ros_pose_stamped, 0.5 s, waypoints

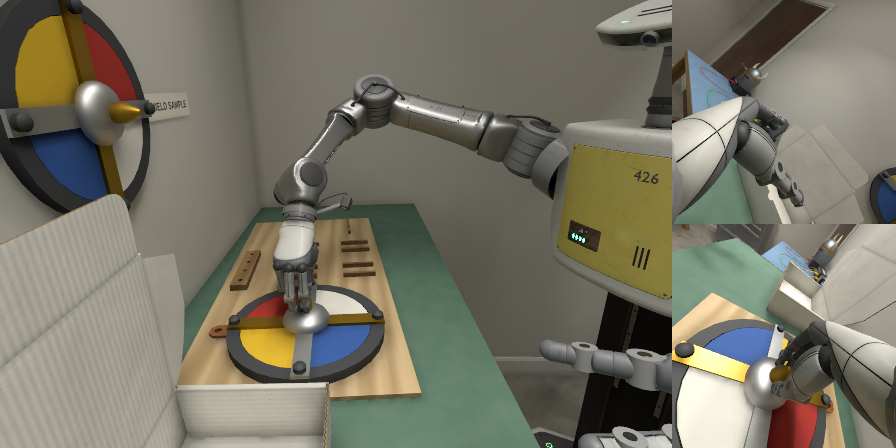R 641 -169 78, 0 0 -100, 48 88 0, 22, tips 15 30 135, 26 68 136, 7 68 135, -11 45 62. L 538 297 249, 81 -59 2, -58 -81 -9, 104, tips 9 10 133, 25 -112 135, 6 -113 135, -11 -113 131. Base. Camera 747 447 452, -26 -90 -34, -96 29 -4
right_pose: {position: {x: 0.6408, y: -0.1693, z: 0.0777}, orientation: {x: 0.245, y: 0.970, z: -0.002, w: 0.001}}
right_gripper: {position: 0.0218}
right_thumb: {thumb_x: 0.0152, thumb_y: 0.0301, thumb_z: 0.1346}
right_index: {index_x: 0.0257, index_y: 0.0683, index_z: 0.1357}
right_middle: {middle_x: 0.0066, middle_y: 0.0679, middle_z: 0.1352}
right_ring: {ring_x: -0.0115, ring_y: 0.0453, ring_z: 0.0621}
left_pose: {position: {x: 0.5380, y: 0.2967, z: 0.2494}, orientation: {x: 0.654, y: -0.246, z: 0.690, w: 0.190}}
left_gripper: {position: 0.1037}
left_thumb: {thumb_x: 0.0088, thumb_y: 0.0099, thumb_z: 0.1331}
left_index: {index_x: 0.0249, index_y: -0.1125, index_z: 0.1348}
left_middle: {middle_x: 0.0065, middle_y: -0.1125, middle_z: 0.1353}
left_ring: {ring_x: -0.0114, ring_y: -0.1132, ring_z: 0.1313}
base: {forward: 0.0000, left: 0.0000, turn_left: 0.000}

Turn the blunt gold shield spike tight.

right_pose: {position: {x: 0.6408, y: -0.1688, z: 0.0779}, orientation: {x: 0.244, y: 0.970, z: -0.001, w: 0.002}}
right_gripper: {position: 0.0324}
right_thumb: {thumb_x: 0.0143, thumb_y: 0.0235, thumb_z: 0.1344}
right_index: {index_x: 0.0258, index_y: 0.0747, index_z: 0.1358}
right_middle: {middle_x: 0.0066, middle_y: 0.0746, middle_z: 0.1354}
right_ring: {ring_x: -0.0115, ring_y: 0.0448, ring_z: 0.0635}
left_pose: {position: {x: 0.5377, y: 0.2969, z: 0.2495}, orientation: {x: 0.654, y: -0.246, z: 0.690, w: 0.190}}
base: {forward: 0.0000, left: 0.0000, turn_left: 0.001}
